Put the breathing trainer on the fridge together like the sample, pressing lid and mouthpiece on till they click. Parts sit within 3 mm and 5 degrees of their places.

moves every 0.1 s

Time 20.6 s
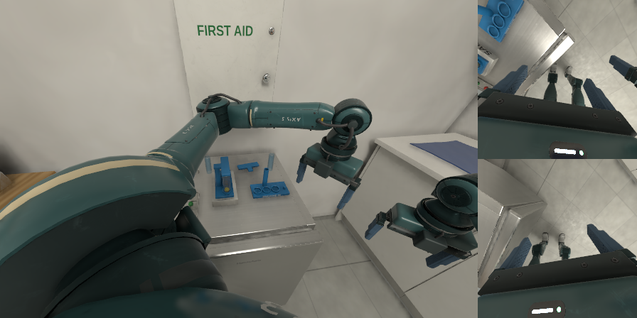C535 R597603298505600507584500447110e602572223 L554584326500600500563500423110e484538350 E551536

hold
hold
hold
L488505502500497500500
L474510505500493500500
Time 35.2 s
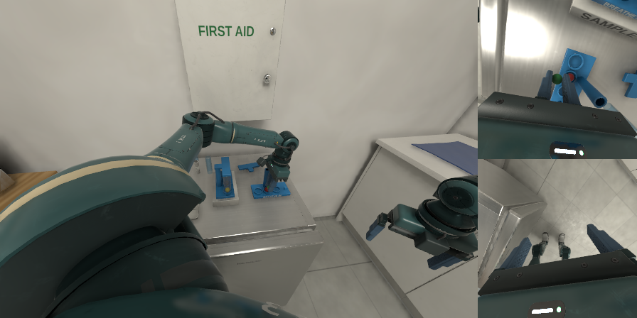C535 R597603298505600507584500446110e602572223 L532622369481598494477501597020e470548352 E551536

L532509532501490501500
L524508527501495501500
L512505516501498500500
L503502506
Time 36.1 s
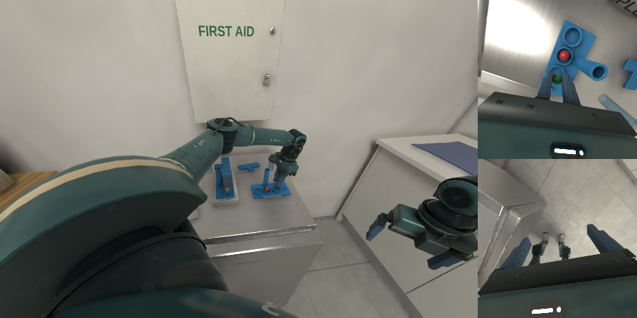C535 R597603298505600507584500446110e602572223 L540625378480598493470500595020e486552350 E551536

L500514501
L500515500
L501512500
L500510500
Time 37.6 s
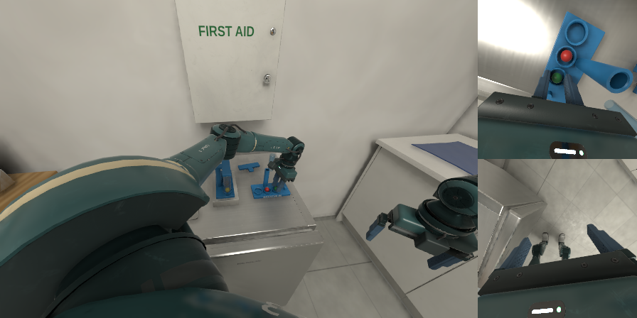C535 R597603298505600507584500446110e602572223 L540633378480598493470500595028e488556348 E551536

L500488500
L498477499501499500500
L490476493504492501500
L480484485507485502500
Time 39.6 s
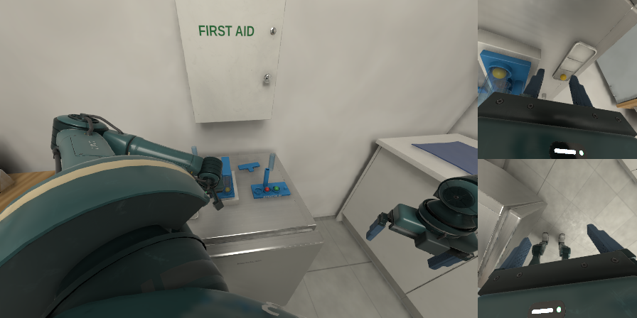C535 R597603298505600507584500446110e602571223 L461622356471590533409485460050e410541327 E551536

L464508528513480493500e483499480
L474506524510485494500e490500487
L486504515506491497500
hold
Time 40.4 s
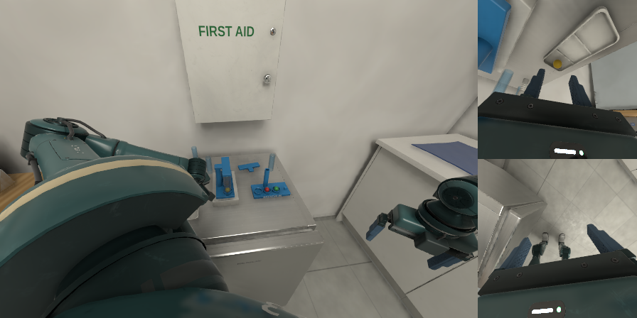C535 R597603298505600507584500446110e602572223 L449626366469587540421500439044e405541321 E551536

L497517506
L496521507
L495520507
L495516506
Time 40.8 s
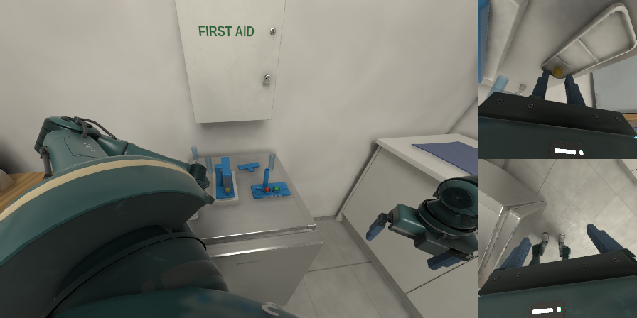C535 R597603298505600507584500446110e602572223 L447634369469587540421500439032e408541325 E551536

L497512504
L498507502
hold
L500500500
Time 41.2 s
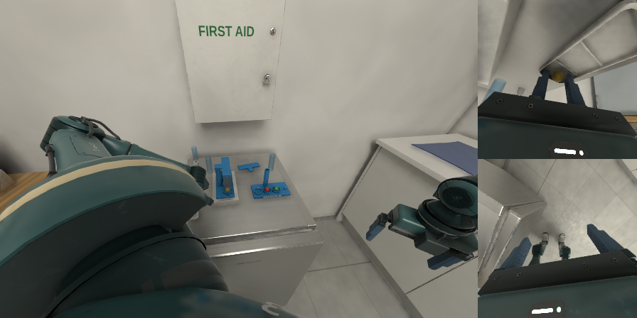C535 R597603298505600507584500446110e602572223 L446637370469587539421500439032e409542326 E551536

L500500500500500500485
hold
L500500500
hold
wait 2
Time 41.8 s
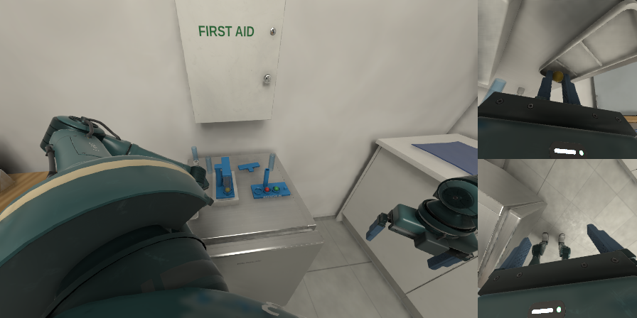C535 R597603298505600507584500446110e602572223 L446637370469587539421500439020e409542326 E551536

L502492497
L505483494
L509476490499501500500
L513473487497503500500
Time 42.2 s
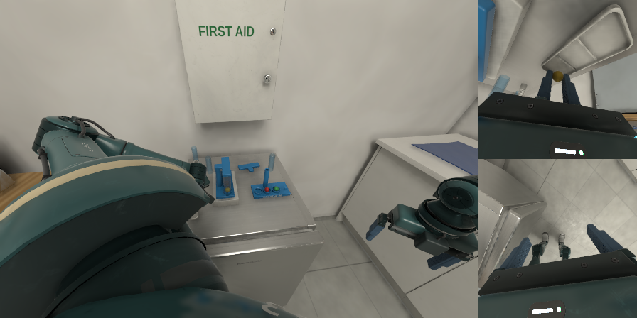C535 R597603298505600507584500446110e602572223 L448631368470587539421500439020e407541324 E551536

L522472481496505500500e495502494
L531473476494507500500
L539477474492509500500
L543483475491510500500
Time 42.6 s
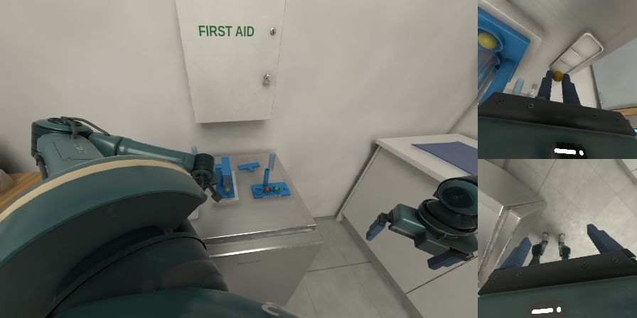C535 R597603298505600507584500446110e602572223 L460619358474590535415495448020e407541324 E551536

L548488481490512500500
L551491489489515499500
L553494497488517498500
L553497504488517498500
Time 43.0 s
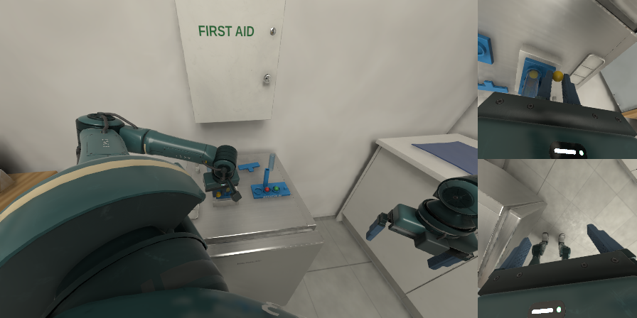C535 R597603298505600507584500446110e602572223 L481615353481595525406489468020e420543336 E551536

L552500511488518497500
L551504516489518496500
L547508522490518495500e536501518
L543511526490517495500e535501515
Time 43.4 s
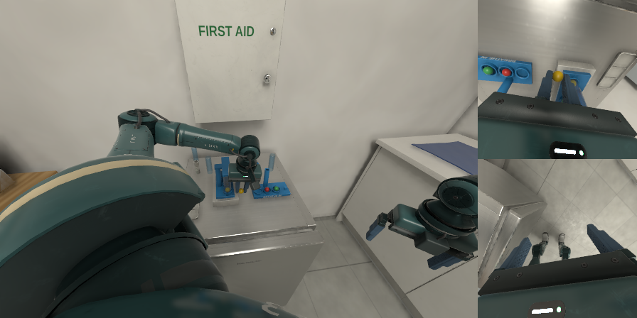C535 R597603298505600507584500446110e602572223 L503617360490599512401491495020e436544346 E551536

L539514531491516495500e535501513
L535517533493515495500
L528516531495512495500
L520514525497509496500
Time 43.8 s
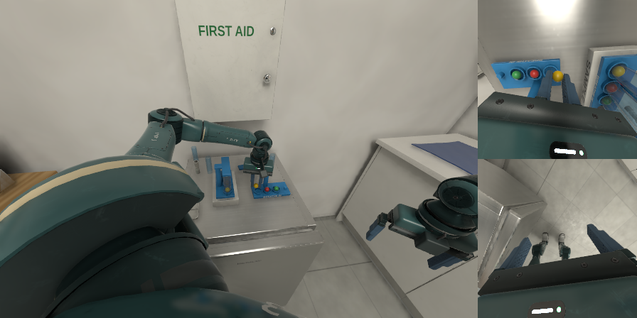C535 R597603298505600507584500446110e602572223 L518623372498600501402498517020e450546350 E551536

L510508515499505498500
hold
hold
hold
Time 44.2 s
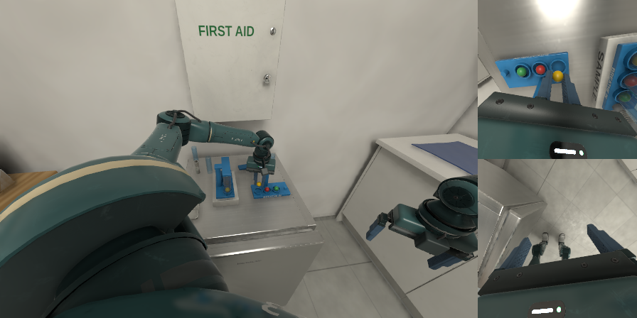C535 R597603298505600507584500446110e602572223 L521625376500600500402500522020e454547351 E551536

hold
L499508500
L499514499
L499515499
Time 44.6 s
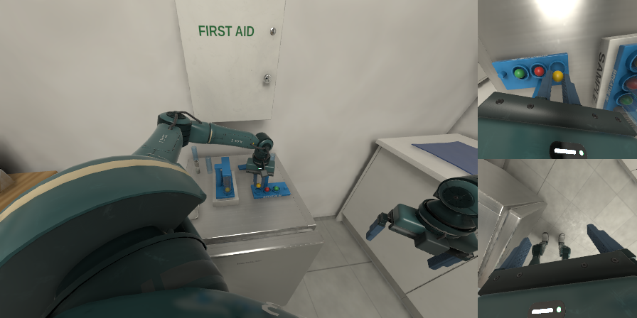C535 R597603298505600507584500446110e602572223 L520628376500600500402500522020e454548351 E551536

L500512500
L500510500
L500509500
L500506500
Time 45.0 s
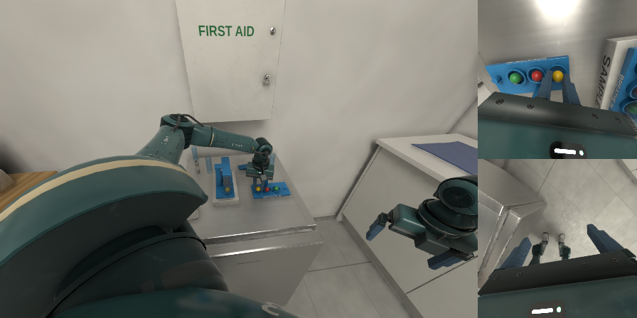C535 R597603298505600507584500446110e602572223 L520632376500600500402500522020e455550351 E551536

hold
hold
hold
L500499500500500500515
L500499500500500500508
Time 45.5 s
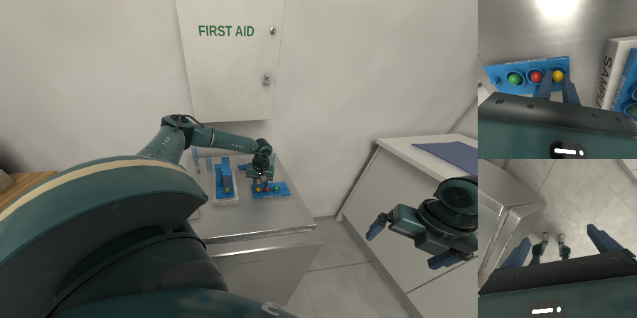C535 R597603298505600507584500446110e602572223 L520633376500600500402500522023e455550351 E551536

L500500500
hold
hold
hold
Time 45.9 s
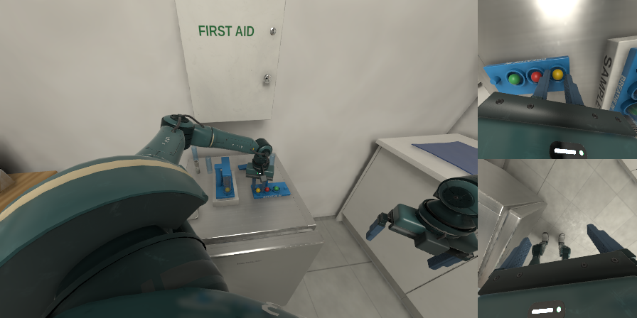C535 R597603298505600507584500446110e602572223 L520633376500600500402500522028e455550351 E551536

L500488500
L500475500500501500500
L499467500500508502500
L496464501501516504500
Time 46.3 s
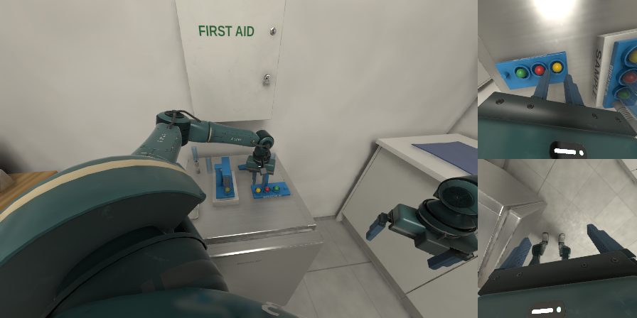C535 R597603298505600507584500446110e602572223 L520623376498600501404498529028e453547351 E551536

L492457503501524506500
L485452505501529507500
L476452508500530508500
L467457511500529508532
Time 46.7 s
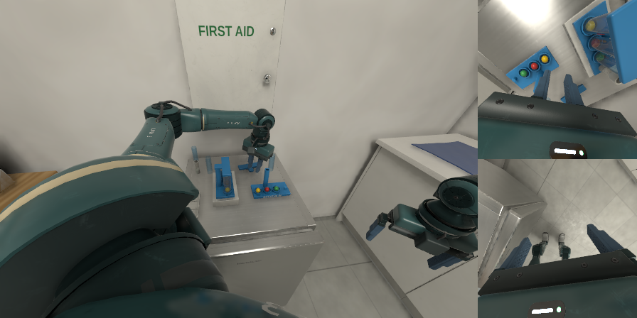C535 R597603298505600507584500446110e602572223 L512603379489599504425489565029e449542350 E551536

L460465514499529508500
L454473517498529509500
L450481519497530510500
L448487521497531510500
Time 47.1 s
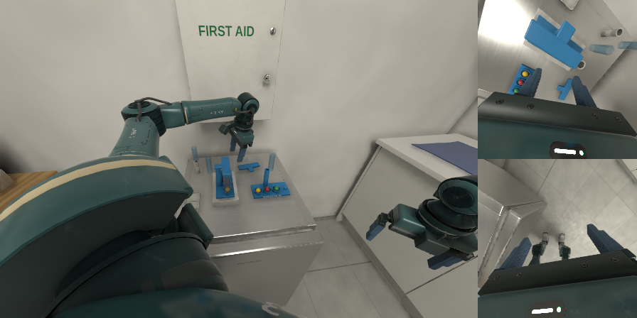C535 R597603298505600507584500446110e602572223 L492592386480598508461484591060e439540347 E551536

L448495523496532511500
L450503526495532511500
L455514530494530511500
L461522533494527510500
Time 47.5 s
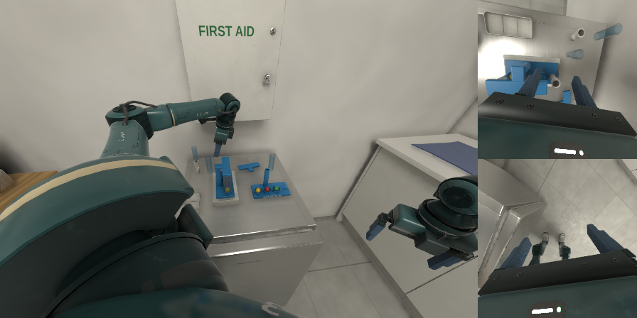C535 R597603298505600507584500446110e602572223 L470596399469594512511491599060e431541343 E551536

L468529535495524509500e504501502
Re501498499 L474533535496521508500e511500505
L480531531496517507500
L486525525497513505500
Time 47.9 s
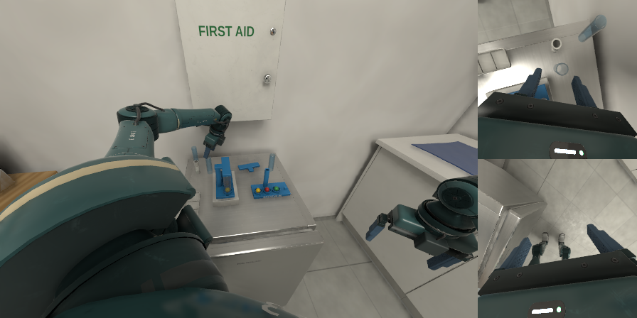C535 R597603298505600507584500446110e602571222 L461608411463592514534500594060e435542345 E551536

L494515514499507503500
L499506505
hold
L500500500
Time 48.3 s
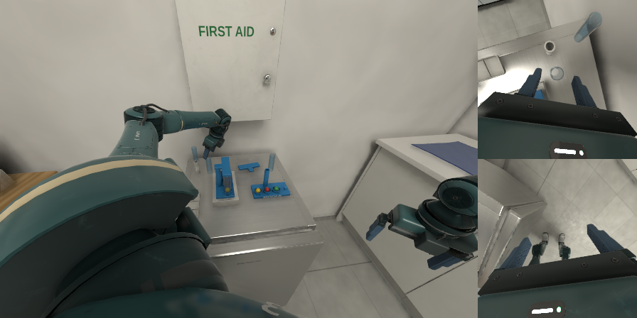C535 R597603298505600507584500446110e602571223 L460610413462591515538500593060e437543347 E551536

L500502500500500500490
L498510501
L497519501
L496523501
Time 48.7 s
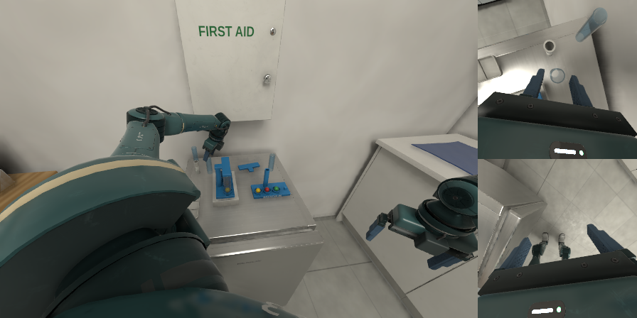C535 R597603298505600507584500446110e602571222 L459616413462591515538501593050e438543347 E551536

L496522502
L496518502
L497513501
L498507500
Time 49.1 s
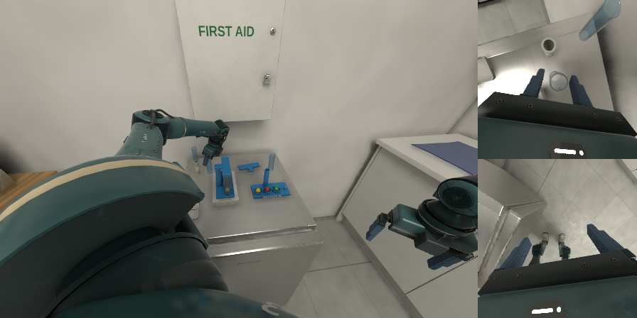C535 R597603298505600507584500446110e602571222 L457623414462591515538501593050e440545347 E551536

hold
hold
L500500500500500500475
hold
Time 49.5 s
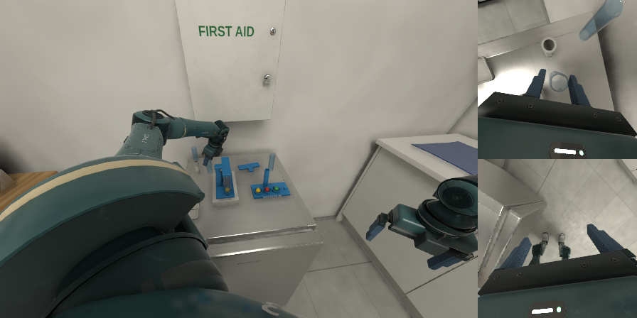C535 R597603298505600507584500446110e602571222 L457623414462591515538500593040e440546347 E551536

hold
hold
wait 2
L500500500500500499494
hold
